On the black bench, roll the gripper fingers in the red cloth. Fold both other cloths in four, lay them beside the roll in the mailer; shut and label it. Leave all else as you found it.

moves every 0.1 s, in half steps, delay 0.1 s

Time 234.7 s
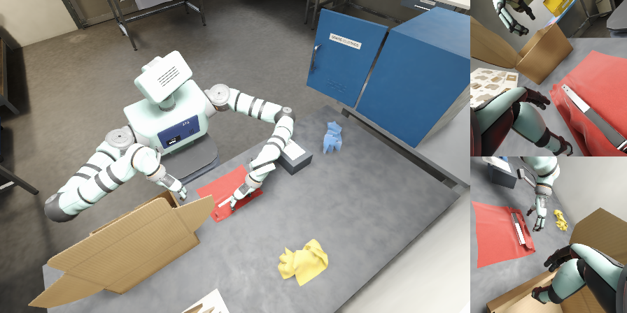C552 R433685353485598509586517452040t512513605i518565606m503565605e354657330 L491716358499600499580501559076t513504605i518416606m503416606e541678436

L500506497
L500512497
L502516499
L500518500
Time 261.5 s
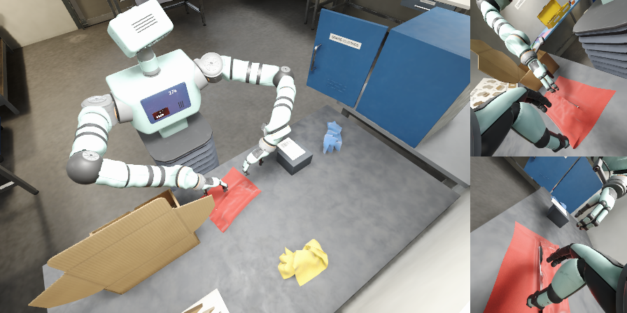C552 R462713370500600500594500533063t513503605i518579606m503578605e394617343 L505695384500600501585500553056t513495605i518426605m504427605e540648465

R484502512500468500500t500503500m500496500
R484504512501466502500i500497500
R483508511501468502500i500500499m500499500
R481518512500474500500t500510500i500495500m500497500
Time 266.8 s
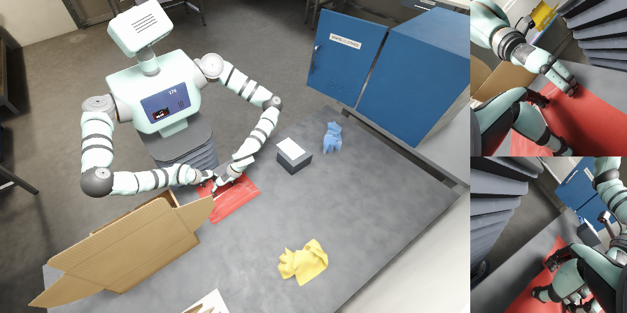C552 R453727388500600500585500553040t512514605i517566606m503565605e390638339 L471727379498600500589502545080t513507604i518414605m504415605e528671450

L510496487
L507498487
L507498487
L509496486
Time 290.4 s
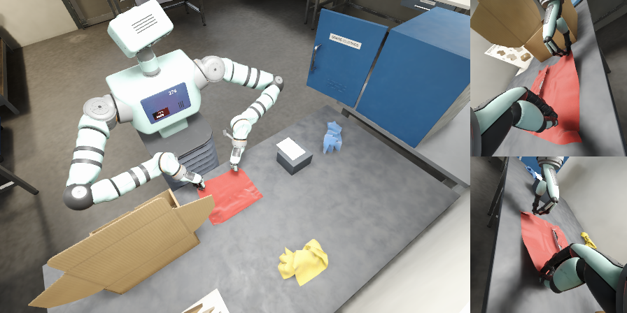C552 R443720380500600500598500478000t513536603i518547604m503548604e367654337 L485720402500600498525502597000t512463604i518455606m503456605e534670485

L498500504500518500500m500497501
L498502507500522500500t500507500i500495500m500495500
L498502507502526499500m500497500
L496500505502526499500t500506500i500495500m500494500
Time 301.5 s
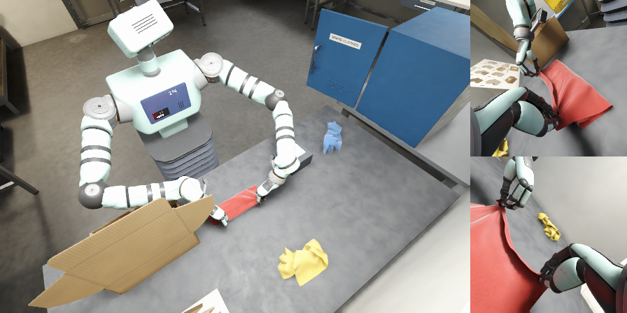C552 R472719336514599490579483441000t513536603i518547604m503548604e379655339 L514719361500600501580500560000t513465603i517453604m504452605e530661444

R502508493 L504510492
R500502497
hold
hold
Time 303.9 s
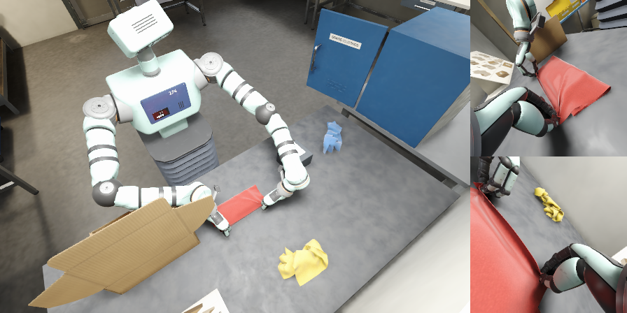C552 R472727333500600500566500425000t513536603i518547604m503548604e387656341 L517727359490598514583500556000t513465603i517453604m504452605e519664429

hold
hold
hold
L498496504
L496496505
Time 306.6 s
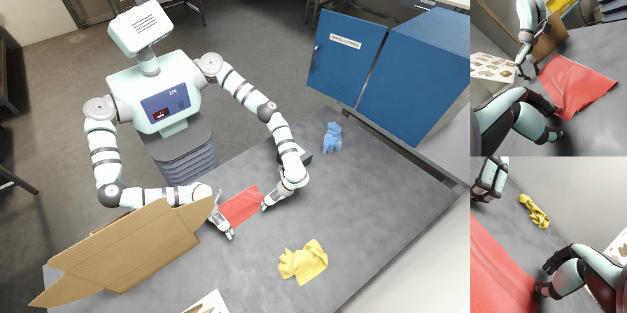C552 R477726327514597481559476423024t512521605i517558605m504558605e388662343 L519725357495600507581500558030t512482604i518439605m504439605e522664433

R511494489e516492501 L502490499488496491500
R509484496 L501482502491498494500t500502500e517490515
R507476502t500498500i500502500m500502500 L504476505495498496500
R503468510 L506468508
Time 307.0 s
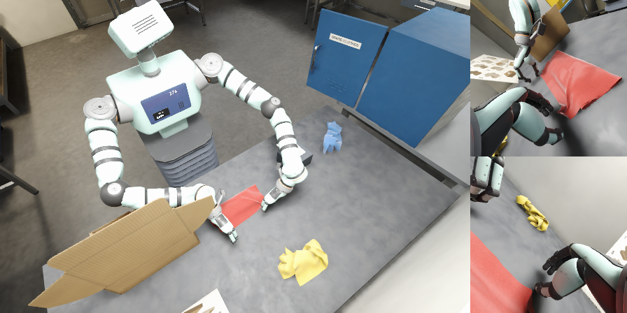C552 R480724326515597480559476423025t512521605i517558605m504558605e390660343 L520722356500600500580500560034t512484604i518437605m504437605e527662438

R500466520 L506464511
R498462524t500496500i500503500m500503500 L504464512
R498462527t500498500i500502500m500502500 L504464512
R499462528t500495500i500505500m500505500 L504464512
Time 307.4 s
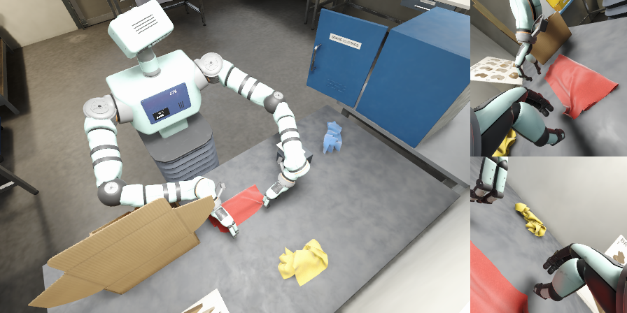C552 R480716331515597480559475423031t512518605i517561605m503561605e390658342 L522715359500600500580500560035t512484604i518437605m504437605e530658441

R499464526t500498500i500502500m500502500 L506468511
R497474520t501496500i500504500m500504500 L503474508
R497484512i500502500e504488499 L499482506
R498490507 L498490504
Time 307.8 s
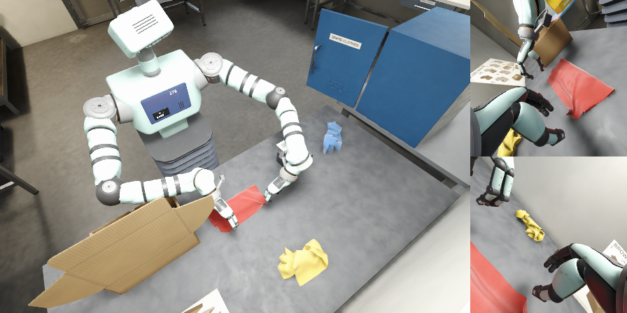C552 R480711335515597480559475423038t513515605i517565606m503565605e390655342 L523710360500600500580500560035t512484604i518437605m504437605e532656443

hold
Rt500499500
hold
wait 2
R497500502503506500500 L496500501
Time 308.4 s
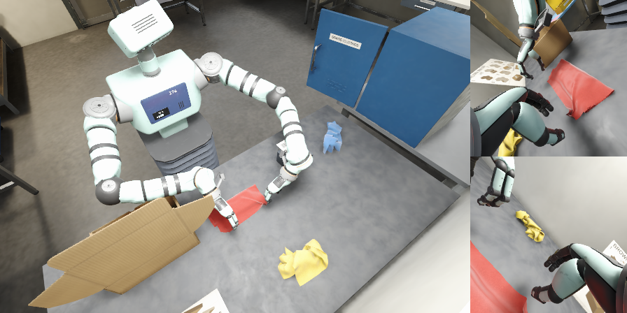C552 R480710335515597480559476423040t513513604i518565606m503566605e390655342 L523710360500600500580500560035t512484604i518437605m504437605e532656443

R497504502504512502500t500501500i500499500m500499500 L493506500m500499500
R496508501507520502500 L488512501
R494512502508526501500 L483518501i500499500
R494514505510530503500i500499500m500499500 L481522502
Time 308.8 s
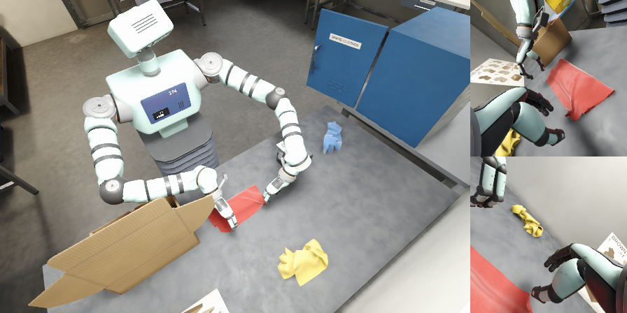C552 R480713336511598484547481414038t513514605i517565606m503565605e393658343 L521713360500600500580500560035t512485604i518437605m504436605e531657443

R492516503511534504500 L481524502t500501500
R494516502510534503500t500505499i500497499m500498499 L480522500
R495516504510534503500t500502500i500498500m500498500e529512518 L480522500
R492516503511534504500t500504500i500497500e529510518 L484522502
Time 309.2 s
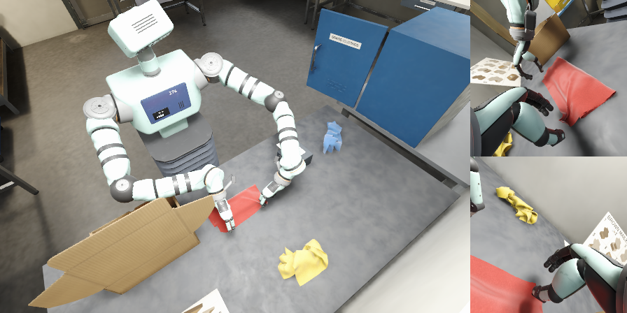C552 R479717336505599489527488404035t513516604i517563605m503564605e397661346 L518718360500600500580500560036t512485604i518436605m504436605e530660443

R492516503511534504500t500500501i500499500m500498500e527512519 L488518501
R492516503511534501500t500503500i500498500 L493514500
R494516502510532503500t500499500i500501500m500499500 L496514501
R494518502507522502500i500501500 L496512501
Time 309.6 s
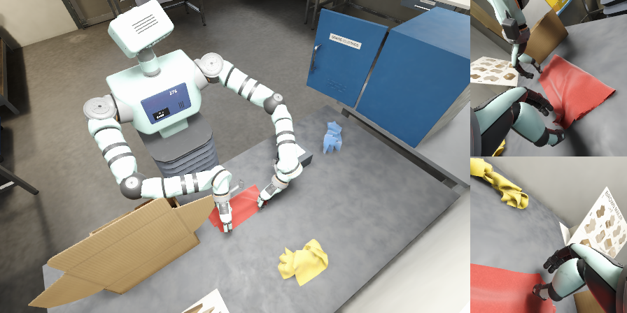C552 R478722337500600498498498400031t513518605i517561605m503562605e404664352 L516724360500600500580500560036t512485604i518436605m504436605e529663442

R495518504504510502500 L498512501
R497518502500504500500 L498512501
R497518500 L497510502
R497512500 L497506502
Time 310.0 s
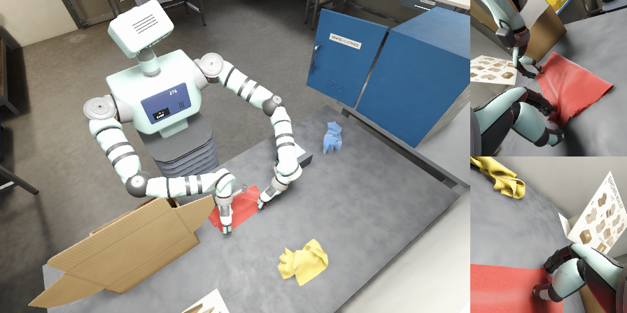C552 R477726337500600499493499400033t513516604i517562605m503562605e406666353 L516727360500600500580500560036t512485604i518436605m504436605e528665442

R497506502 L497502500
hold
hold
R497498500 L497498502
hold
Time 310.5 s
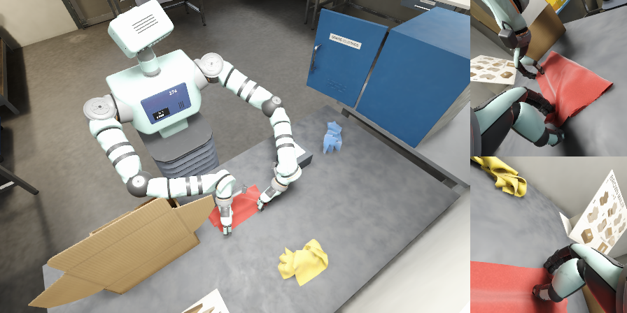C552 R477728337500600499493499400033t513516604i517562605m503562605e406667354 L516728360500600500580500560036t512485604i518436605m504436605e527666442

Rt499501500
Rt500501500 Lt501497500i500503500m500503500
R497498502t500505500i500497500m500498500 Lt501496500i500502500m500501500
R498498504t501509498i500495499m500497499 Lt501492499i500504499m500503499
R498498504i500495499 Lt501491498i500505499m500503499
R498498504t500507498i500495499m500497499 Lt500495499i500503500m500502500
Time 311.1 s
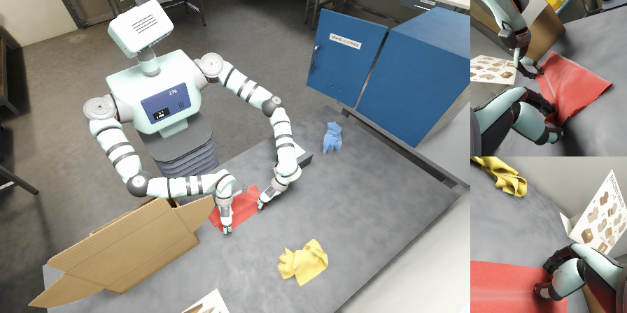C552 R477728337500600499493499400023t514523603i517558604m504559604e406667354 L516728360500600500580500560027t513479604i518440604m504439605e527666442

R498498504t500504500 Lt500496499i500503500m500502500
R496496505m500498500 Lt500497500i500503500m500502500
R496496505
R498498504t500502500i500498500m500498500 L498496501t500497500i500503500m500502500
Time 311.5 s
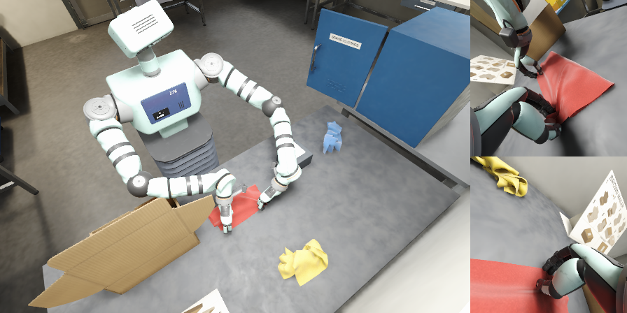C552 R477728338500600499493499400016t514527603i517555604m504557604e406667354 L516728360500600500580500560020t513475603i518443604m504441605e527666442

R498498504t500502499m500497500 Lt500497500i500503500m500503500
R498496504t500503499i500498500
R496496505i500498500m500498500 Lt500497500i500503500m500503500
R496496505i500498500
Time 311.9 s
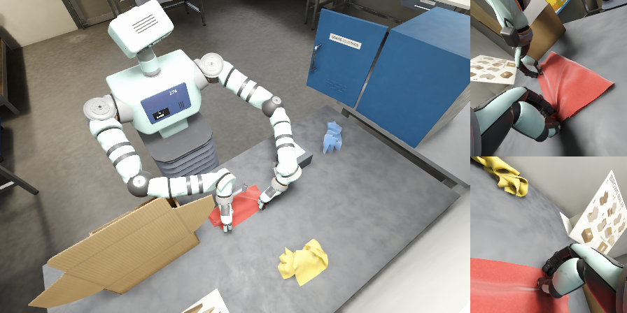C552 R477728339500600499493499400012t514529602i517553604m504554604e406667354 L516728360500600500580500560014t514472603i518446605m504444605e527666442

R498498504t500501500m500499500 Lt500497500i500503500m500502500
R499498506t499498502i500499501m500497501 Li500503499m500503499
Ri500499501 Lt500497499i500503499
R496496505t499499502i500498501m500497501
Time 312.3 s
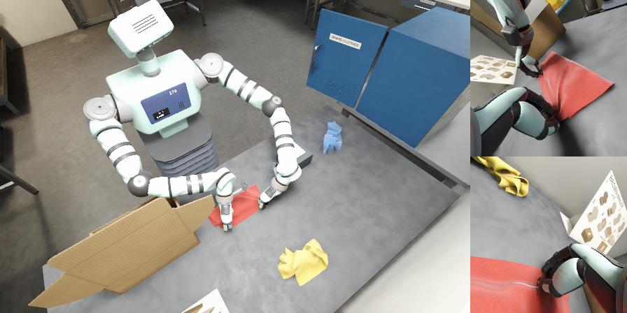C552 R478728340500600499493499400011t513528604i517551605m504552605e406668355 L516728360500600500580500560008t514469603i518449604m504447604e527666442

R496498505t500502501i500497501m500496501 Lm500501500
R498498504t500504500i500496500m500495500 Li500501500
Rt500505500i500495500m500495500
Rt500505500i500494500m500495500
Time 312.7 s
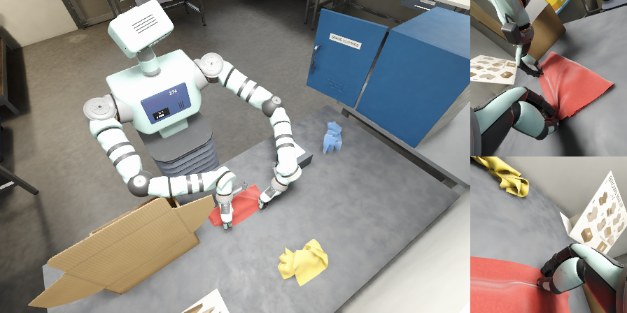C552 R478728340500600499493499400003t513531604i517547605m504547605e406668355 L516728360500600500580500560006t514467602i518450604m504448604e527666442

Rt500504500i500495500m500495500 Lm500501500
Rt500505500i500494499m500495500 Lt500499500i500501500
Rt500505500i500494498m500495500
Rt500506500m500495500
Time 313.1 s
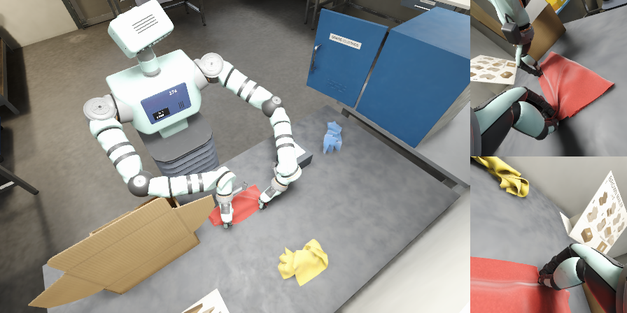C552 R478728340500600499493499400000t513535605i518542605m504542605e406668355 L516728360500600500580500560005t514467602i518451604m504449604e527666442

Ri500499500m500499500 Li500501500m500501500
Rt501508497i500496499m500499499
Rt501513496i499491497m500497498 Lt500499500
Rm500496498
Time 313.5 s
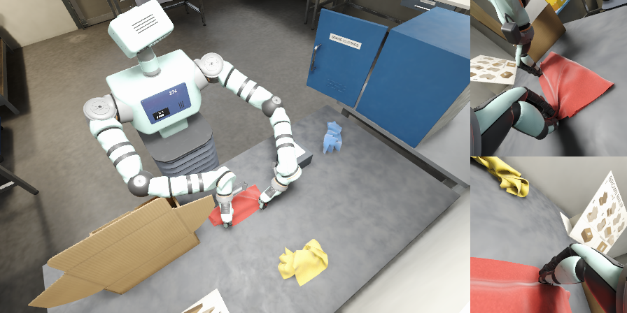C552 R478728340500600499493499400000t512536605i518543606m504540605e406668355 L516728360500600500580500560004t514467602i518451604m504450604e527666442

Li500502500
Lt500499500m500501500
hold
Lt500498500
Li500502499m500501500
R497494500
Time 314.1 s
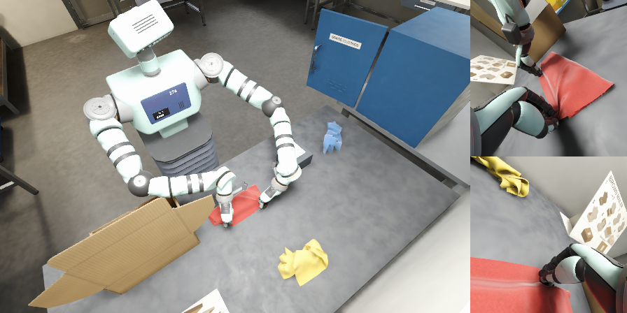C552 R478728340500600499493499400000t512538605i518542606m503538605e406668355 L516728360500600500580500560002t514466603i518451605m504451604e527666442

R496488498 Li500503499m500501500
R498484497 Lt500498499
R500480497
R502476496 Lm500501500
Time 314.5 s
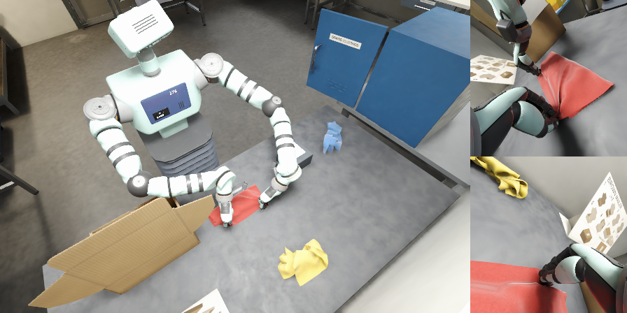C552 R478725340500600499493499400000t512538605i518542606m503538604e406667354 L516728360500600500580500560001t514466603i518452604m504451604e527666442

R502474496
R502474499
R500478500
R500484500t501499500i500499500m500504501
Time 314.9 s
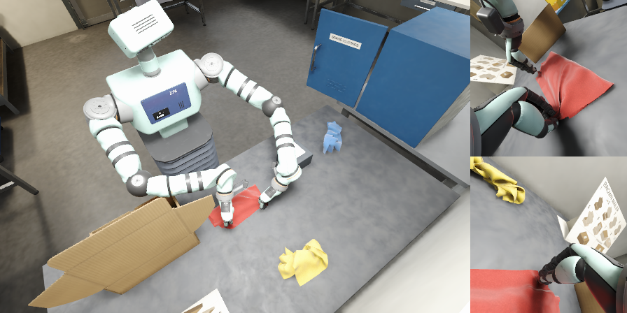C552 R479720339500600499493499400000t512538605i518542606m503538604e407664353 L516728360500600500580500560001t514466602i518452604m504452604e527666442

R500490500
hold
Rt500501499
Rt500502499i499498499
hold
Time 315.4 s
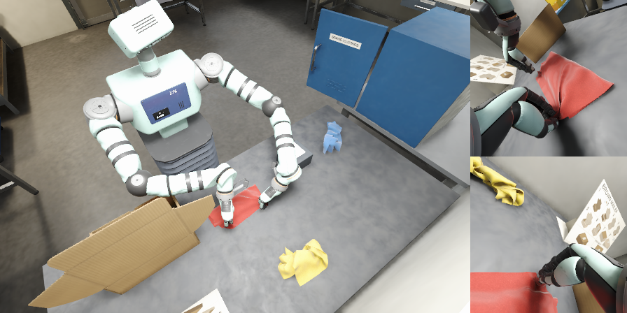C552 R479720339500600499493499400000t512536605i518543606m503542605e407664353 L516728360500600500580500560001t514466602i518452604m504452604e527666442

Rt501503499i499497499m500499500
Rt501504499
hold
Rt501503499
Ri500498499
Rt501502499
Rt501503499i500498499
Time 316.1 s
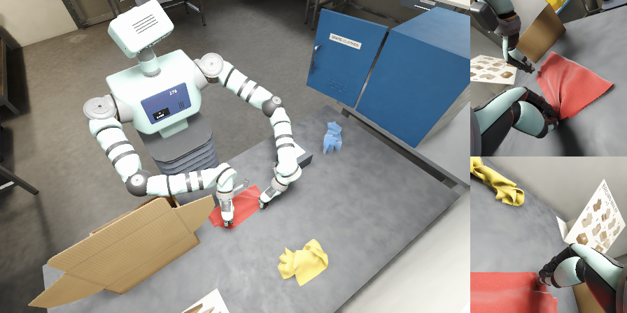C552 R479720339500600499493499400000t512536605i518543606m503541605e407664353 L516728360500600500580500560001t514466602i518452604m504452604e527666442

Rt501504499i499497499
hold
hold
Rt500503499i500497499
hold
Rt500502499
hold
Rt501503499
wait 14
R494494505500498500500 Lt500496499i499503499m500501500
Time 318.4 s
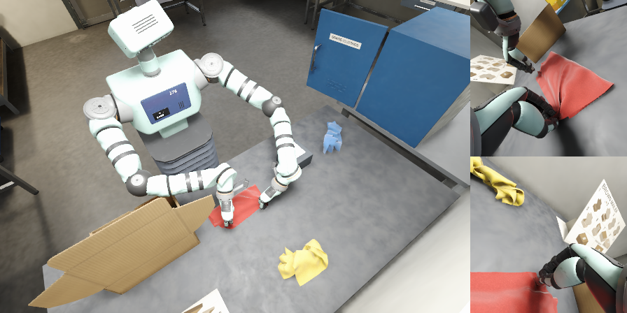C552 R479720339500600499493499400000t512536605i518543606m503541605e407664353 L516728360500600500580500560001t514466602i518452604m504452604e527666442

R490492507500494500500 Lt501490497i499507498m500503499
R484490509499488498500t500501499i500499500m500501500e483492485 Lt501489496i499507497
R480488513497484500500t500499499i500501500m500502500 Lt501490496
R477488515497482500500t500495499i500506500m500507500 L498496501t500494498i500504498m500502499
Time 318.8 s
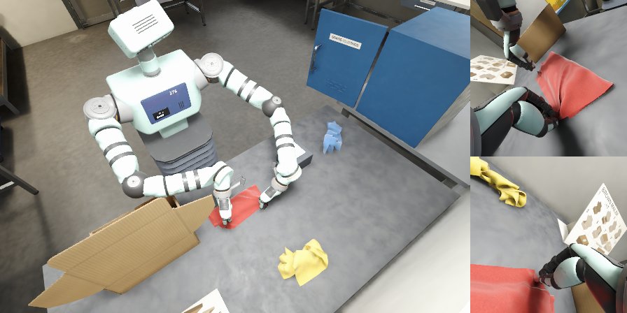C552 R476718341500600498502498400000t512535604i518544606m503542605e403663350 L516728360500600500580500560000t514465603i517452604m504452604e527666442

R477486515497480500500t500498500i500505501m500503500 Lt500503500i501499500m500498500
R477486515496480501500t500495500i500508501m500506500 Lt499510502i501494501m500494501
R477488515496480501500t501498501i500502499m500503500 L498494504i500495501m500495501
R477486515497480500500t501496501i500502499m500504500 Lt499512502i500491501m500492501
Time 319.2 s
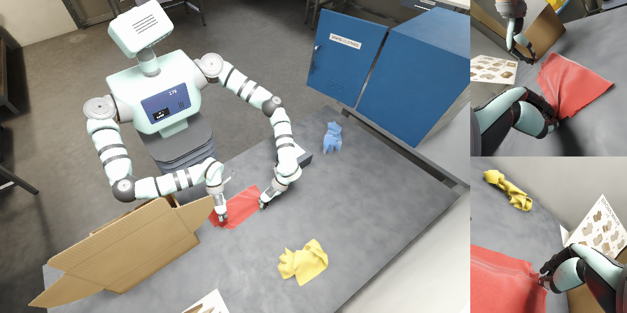C552 R472716344501600495517495402005t512531604i518550607m503548605e396662346 L516727360500600500580500560011t513472604i518448605m504448605e528665442

R477486515497480500500t501498500i500500499 L498496501t500505500i500497500m500498500
R477486515497480500500t500497500i500503500m500503500 L498496501t500507500i500493500m500494500
R475488514497480500500t500498500i500501500 Lt500501500i500499500m500499500
R477490513497480500500t500498500i500502500 Lt500506500i500494500m500494500
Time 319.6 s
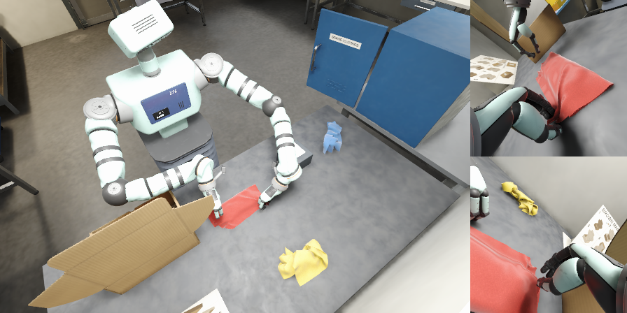C552 R467713347503600493532492406010t513528605i518551606m503551605e389661343 L516727360500600500580500560024t512479604i518442605m504442605e528665442

R480492510497480500500 L498492501t500502500i500498500m500498500
R482492509498480501500 L498476501t500507500i500494500m500493500
R480494507500480500500 L494462499t500502500i500498500m500498500e509476498
R480494507500480500500 L488460497t500506500i500495500m500495500
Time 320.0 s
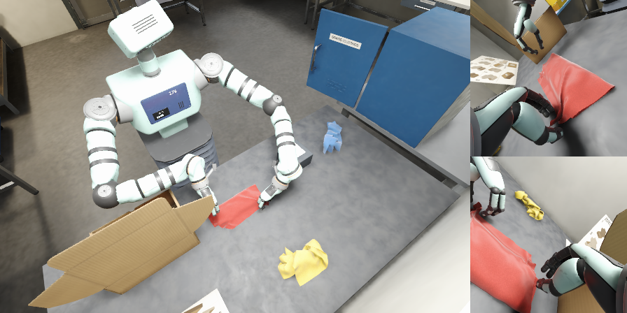C552 R463712349504600492547491412012t513527605i518552606m503551605e383660341 L516723360500600500580500560034t512484604i518438605m504437605e529663442

R482494506500480500500 L480466493500502500500t500502500i500498500m500499500
R482494506500480500500 L466480486500504500500t500505500i500495500m500495500
R482496506500480500500 L456494478500504500500t500502500i500498500m500498500
R482496506503480500500 L451498475500504500500t501505500i500495500m500495500
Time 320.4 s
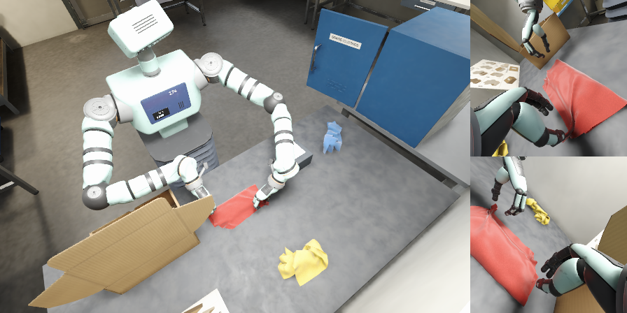C552 R460712350505600492558491419012t513527605i518552606m503551605e378659340 L511719357500600500581500559040t512487604i518434605m504434606e529661441

R479494506503480500500 L449498476500506500500t501502500i500498500m500498500
R480494507500480500500e470484493 L449500479500506500500t500505500i500495500m500495500
R482496506500480500500e474484495 L449500479500504500500t500502500i500499500m500498500
R482496506500480500500e472486496 L450500478500504500500t500505500i500496500m500496500
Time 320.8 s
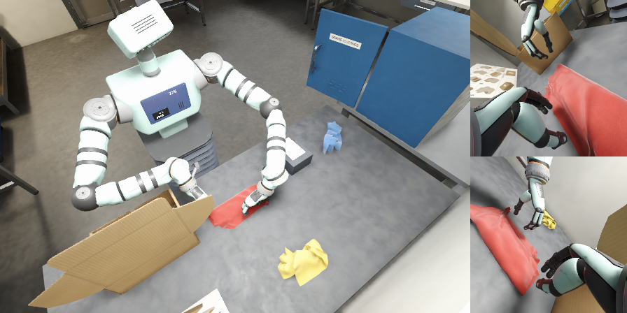C552 R456711351506600494572491431012t513527605i518552606m503551605e370655338 L498720351500600500583500555049t513491605i518430605m503430606e523662433

R482494509500480500500 L456502478498506501500t500502500i500498500m500499500
R482494506500480500500 L470506488t500503500i500497500m500497500
R482496506500480500500 L485512497t500502500
R483496508500480500500 L493516500499500498500
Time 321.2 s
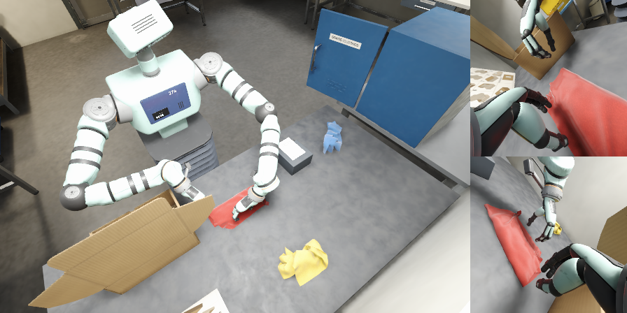C552 R452711352507600495581491443012t513527605i518552606m503551605e363653337 L492722347499600500585500553054t513494605i518427605m503427606e519663429

R483494508500478500500 L497518502
R482494506500480500500 L500520503
R485496507500482500500 L500518503
R489496506501486502500 L500512503
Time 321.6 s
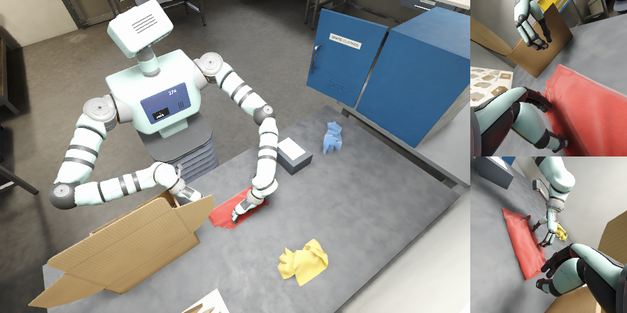C552 R448710353508600495589491456012t513527605i518552606m503551605e357650337 L491727347500600500585500553055t513495605i518427605m503426605e517666428

R492496503501492502500 L500506503
R495496504500496500500
hold
hold
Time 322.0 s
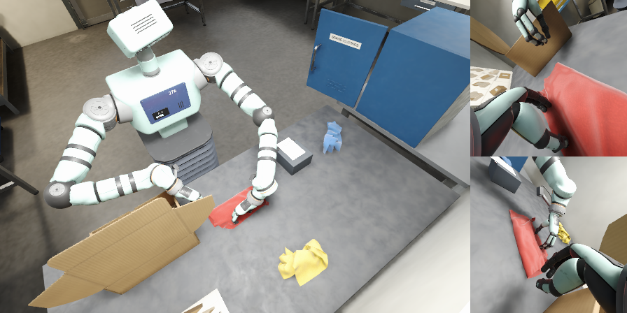C552 R447710354508600496591491460012t513527605i518552606m503551605e356649337 L491728347500600500585500553055t513495605i518427605m503426605e517666428

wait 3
R501498502
hold
hold
Lt500498500i500502500m500502500
Lt500496500i500503500
Lt500491500i500506500m500503500
Lt501489500i500507500m500504500
Li500506500m500504500
